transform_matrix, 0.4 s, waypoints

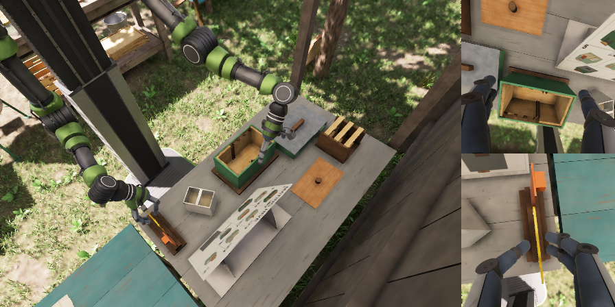R 483 -252 118, 33 -12 -94, -13 -99 8, 24, tips 0 -21 146, 12 20 147, -12 20 147. L 720 221 248, 3 0 -100, 3 -100 0, 126, tips 0 75 145, 12 -74 147, -12 -74 147. Base. Camera 992 -279 1090, -38 38 -84, 78 63 -6
right matrix: 0.934 -0.133 0.331 0.483 -0.098 -0.988 -0.122 -0.252 0.343 0.081 -0.936 0.118; gripper: 0.024; thumb: 0.000 -0.021 0.146; index: 0.012 0.020 0.147; middle: -0.012 0.020 0.147
left matrix: 0.999 0.035 0.030 0.720 0.035 -0.999 -0.003 0.221 0.030 0.004 -1.000 0.248; gripper: 0.126; thumb: 0.000 0.075 0.145; index: 0.012 -0.074 0.147; middle: -0.012 -0.074 0.147
base: 0.000 0.000 0.000

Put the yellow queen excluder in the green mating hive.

right matrix: 0.934 -0.133 0.333 0.483 -0.098 -0.988 -0.122 -0.252 0.345 0.081 -0.935 0.115; gripper: 0.014; thumb: 0.000 -0.016 0.146; index: 0.012 0.014 0.147; middle: -0.012 0.014 0.147
left matrix: 0.999 0.035 0.032 0.720 0.035 -0.999 -0.003 0.221 0.032 0.004 -0.999 0.248
